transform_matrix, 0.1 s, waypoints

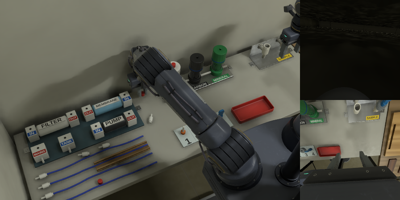R 372 -272 223, 0 0 -100, 0 -100 0, 60. L 560 274 38, 0 0 -100, 0 -100 0, 17. Base. Camera -337 638 1281, 55 -24 -80, -41 -91 0
right matrix: 1.000 0.004 -0.005 0.372 0.004 -1.000 0.004 -0.272 -0.005 -0.004 -1.000 0.223; gripper: 0.060
left matrix: 1.000 0.004 -0.002 0.560 0.004 -1.000 0.002 0.274 -0.002 -0.002 -1.000 0.038; gripper: 0.017
base: 0.000 0.000 0.000

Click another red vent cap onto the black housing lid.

right matrix: 1.000 0.004 -0.004 0.371 0.004 -1.000 0.004 -0.272 -0.004 -0.004 -1.000 0.224
left matrix: 1.000 -0.005 -0.001 0.560 -0.005 -1.000 0.003 0.273 -0.001 -0.003 -1.000 0.119; gripper: 0.000
